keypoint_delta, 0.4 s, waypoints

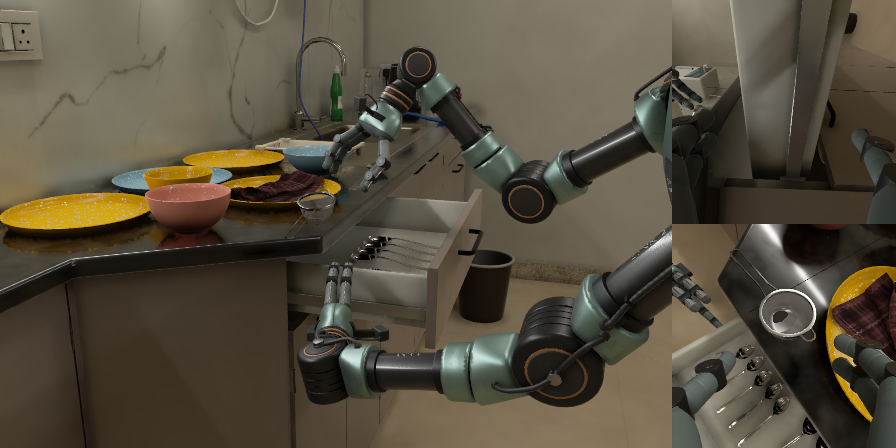R 23 239 1211, -54 81 -20, -60 -21 77, 86, tips 0 -52 145, 12 51 147, -12 51 147. L 8 435 1044, 10 0 99, 0 100 0, 120, tips 0 69 145, 12 -68 147, -12 -68 147. Camera 470, 0 27 96, 100 1 0

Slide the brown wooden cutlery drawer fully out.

R474499495508498488503507498t500500500i500500500m500500500 L500500500500504500501495500i500499500m500499500
